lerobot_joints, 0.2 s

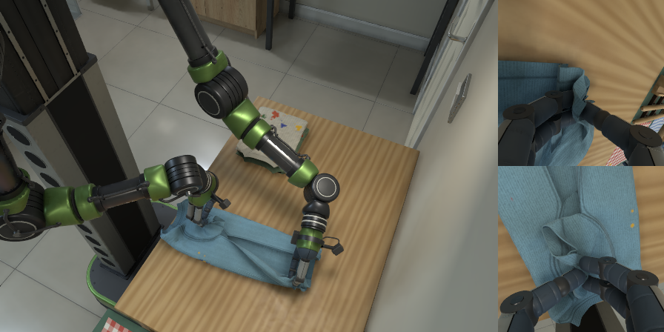R joints -42 -18 112 19 -71 136, 288 -11 834, 0 -18 -98, -11 -98 17, 0, tips 0 -4 140, 12 7 144, -12 7 144. L joints -11 22 48 81 -64 83, 579 -57 818, 2 -57 -82, 26 -79 55, 0, tips 0 5 141, 12 -8 144, -12 -9 145. Torso joints 706. Base. Camera 642 -437 1805, -26 53 -81, 90 44 -1
{"right_j1.pos": -42.3, "right_j2.pos": -17.5, "right_j3.pos": 111.7, "right_j4.pos": 19.5, "right_j5.pos": -71.1, "right_j6.pos": 135.7, "right_grip.pos": 0, "right_thumb_x.pos": 0.0, "right_thumb_y.pos": -4.0, "right_thumb_z.pos": 140.1, "right_index_x.pos": 11.5, "right_index_y.pos": 6.8, "right_index_z.pos": 143.8, "right_middle_x.pos": -11.5, "right_middle_y.pos": 6.8, "right_middle_z.pos": 143.8, "left_j1.pos": -11.3, "left_j2.pos": 22.2, "left_j3.pos": 47.9, "left_j4.pos": 81.4, "left_j5.pos": -64.5, "left_j6.pos": 83.0, "left_grip.pos": 0, "left_thumb_x.pos": 0.0, "left_thumb_y.pos": 5.5, "left_thumb_z.pos": 141.1, "left_index_x.pos": 11.5, "left_index_y.pos": -7.5, "left_index_z.pos": 144.1, "left_middle_x.pos": -11.5, "left_middle_y.pos": -8.6, "left_middle_z.pos": 144.5, "t1.pos": 706.2, "forward.pos": 0.0, "left.pos": 0.0, "turn_left.pos": 0.0}

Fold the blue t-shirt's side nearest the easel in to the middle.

{"right_j1.pos": -41.5, "right_j2.pos": -18.1, "right_j3.pos": 112.7, "right_j4.pos": 19.8, "right_j5.pos": -71.8, "right_j6.pos": 135.0, "right_grip.pos": 0, "right_thumb_x.pos": 0.0, "right_thumb_y.pos": 14.6, "right_thumb_z.pos": 128.9, "right_index_x.pos": 11.5, "right_index_y.pos": -11.1, "right_index_z.pos": 134.5, "right_middle_x.pos": -11.5, "right_middle_y.pos": -11.0, "right_middle_z.pos": 134.6, "left_j1.pos": -12.1, "left_j2.pos": 22.3, "left_j3.pos": 48.1, "left_j4.pos": 81.5, "left_j5.pos": -63.8, "left_j6.pos": 83.4, "left_grip.pos": 0, "left_thumb_x.pos": 0.0, "left_thumb_y.pos": -15.0, "left_thumb_z.pos": 128.5, "left_index_x.pos": 11.5, "left_index_y.pos": 10.5, "left_index_z.pos": 134.5, "left_middle_x.pos": -11.5, "left_middle_y.pos": 10.7, "left_middle_z.pos": 134.7, "t1.pos": 706.2, "forward.pos": 0.1, "left.pos": 0.1, "turn_left.pos": 0.0}
